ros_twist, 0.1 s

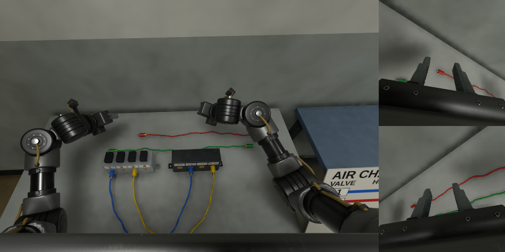R 601 -69 192, 58 22 -78, -14 -92 -37, 43. L 584 327 184, 70 -15 -69, 17 -91 37, 47. Base. Head 0 55. Camera 123 1 788, 57 0 -82, 0 -100 0

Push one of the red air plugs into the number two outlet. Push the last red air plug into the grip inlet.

right_twist: {linear: {x: 0.029, y: -0.127, z: -0.024}, angular: {x: -0.24, y: 0.24, z: -0.56}}
right_gripper: {position: 0.043}
left_twist: {linear: {x: 0.007, y: -0.024, z: -0.046}, angular: {x: 0.03, y: 0.12, z: 0.48}}
left_gripper: {position: 0.047}
cmd_vel: {linear: {x: 0.000, y: 0.000}, angular: {z: 0.00}}
head: {pan: 0.00, tilt: 0.00}
